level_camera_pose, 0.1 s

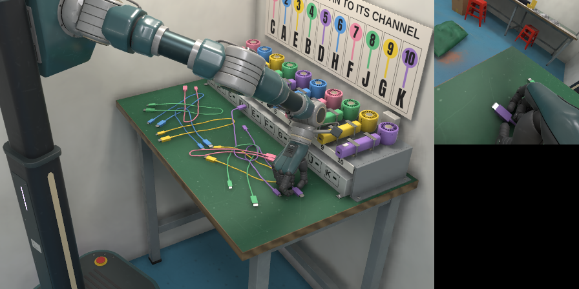R 214 897 1123, 15 98 -14, -73 1 -69, 10, tips 18 29 106, 18 65 107, 7 43 74, -10 40 66, -21 39 59. Base. Camera 892, 0 55 83, 100 0 0
R554724531515598486427501431010t500500500i500500500m500500500r500500500l500500500 B500500500

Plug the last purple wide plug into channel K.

R553725531515598486427501431005t500504501i500496501m500500499l501500500
